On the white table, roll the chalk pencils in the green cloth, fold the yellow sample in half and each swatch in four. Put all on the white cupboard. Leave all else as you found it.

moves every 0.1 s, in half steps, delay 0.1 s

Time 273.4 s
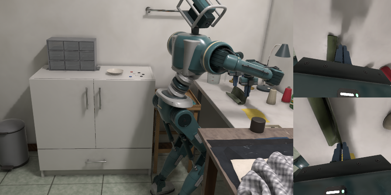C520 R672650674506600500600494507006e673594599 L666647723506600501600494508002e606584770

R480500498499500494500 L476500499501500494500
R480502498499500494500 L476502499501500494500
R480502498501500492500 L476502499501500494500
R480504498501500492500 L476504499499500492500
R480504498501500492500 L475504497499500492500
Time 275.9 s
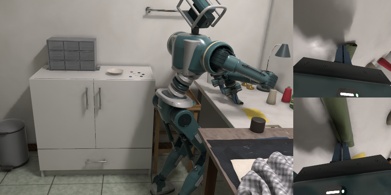C520 R657663673542591503590458507006e671602607 L649662722542591503590458507002e585595781

R500500500500500500510 L502500500500500502510
R500500500499500506503 L500500500501500506507
R498500500499500512510 L498498500499500512507
R500500500500500516500 L500498500498500516500
R500500500498500518500 L500500500498500518500e522484495
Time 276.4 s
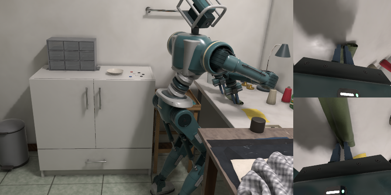C520 R657663673537593502593463507016e671602606 L649662722536593503593464507014e586594780

R498500500499500522500 L500502500499500522500
R496502500499500526500 L498502500499500526500
R496506500497500529500 L496502500499500528500
R496504500497500529500 L496504500499500528500
R494504499498500520500 L494502501498500520500
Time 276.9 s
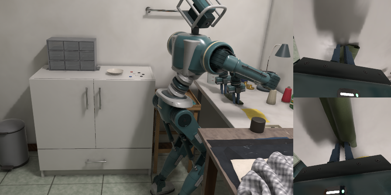C520 R656663673514599501599486507016e671602602 L648662722513599502599486507014e593591778

R492504499499500512500 L492502499497500510500
R488502499499500508500 L490502499499500506500
R488502497499500506500 L488502499501500508500
R488502497499500508500 L488502499501500508500
R490500499499500508505 L490500499499500506506
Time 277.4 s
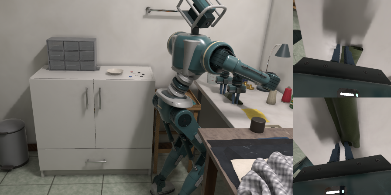C520 R653664672503600500600497507016e671602601 L645663722503600501600497507014e596591776

R496494500 L496494498498500504500
R500486500500500500506 L500486500500500502508
R502478500 L500478502
R502472500500500500504 L502472502500500500505
R502472500 L502472502
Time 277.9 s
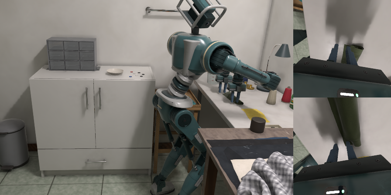C520 R653660672501600499600499507030e671602600 L645659722500600500600500507029e596590777

R502476500500500500509 L502476500500500500509
R506480499 L508482501
R512486499500500500510 L514486502500500500510
R520490500 L520488502
R526490501500500500510 L525490503500500500510
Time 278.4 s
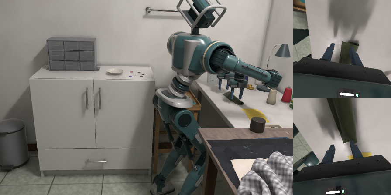C520 R655655672501600500600499507048e672599600 L647654722500600500600500507048e597587777

R528490501 L527492503
R526492501500500500509 L527492503500500500509
R520494500 L522494501
R512496501 L514496502
R506498501 L506498501
